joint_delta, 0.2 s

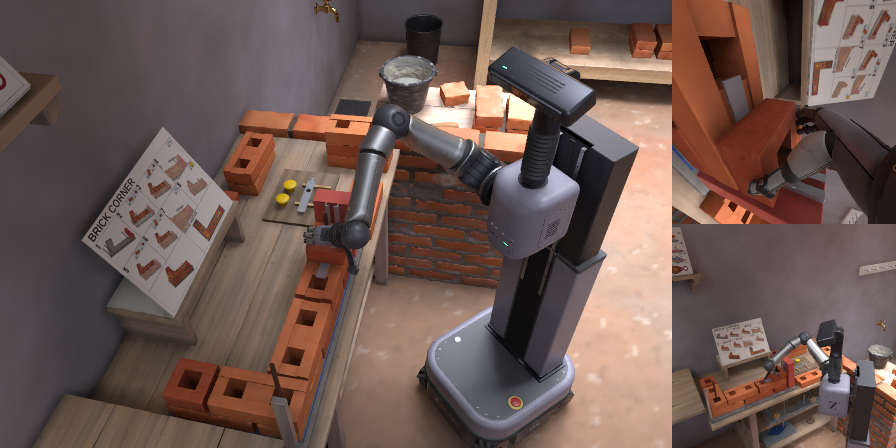R joints 135 30 31 103 -93 -91 84, 474 -276 178, -42 -44 -79, 72 -69 0, 81, tips 14 -10 102, 18 101 96, 4 99 101, -10 94 100. Torso joints 678. Base. Camera 939 673 1344, -32 -61 -72, -85 52 -7

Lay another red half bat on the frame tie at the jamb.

R494497498501498505508500t497527503i502492504m498481503r500499501 B500500500
